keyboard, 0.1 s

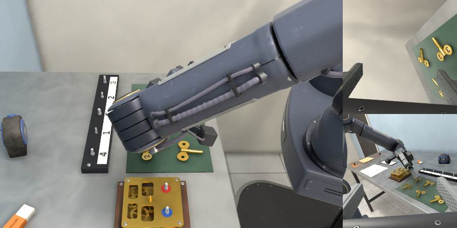R 263 270 778, -59 7 -81, -79 16 59, 110. L 49 395 531, 35 39 85, -46 87 -20, 110. Base. Camera 510, 3 65 76, 100 -5 0

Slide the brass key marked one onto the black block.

L> a8 f8 w8 i1 e9 j8
